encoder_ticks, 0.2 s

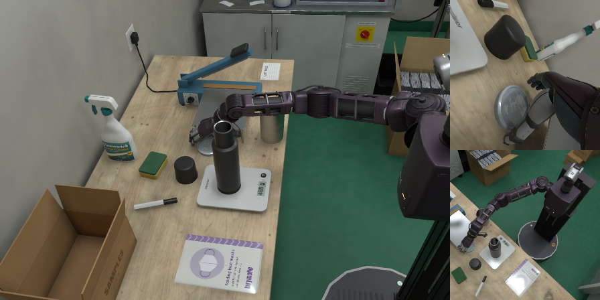R joints 69 32 -59 52 51 -54 -3, 699 -265 933, 9 -23 -97, 96 28 3, 81, tips 13 -18 99, 18 96 99, 3 97 101, -11 98 98, -24 96 80. Torso joints 681. Camera 396 711 1916, 17 -68 -71, -98 -17 -7
2828,2409,1375,2640,2632,1432,2019,81,13,-18,99,18,96,99,3,97,101,-11,98,98,-24,96,80,681

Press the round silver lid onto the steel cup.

2824,2408,1375,2639,2630,1437,2020,81,13,-18,99,18,97,100,3,98,101,-11,98,97,-24,96,80,681
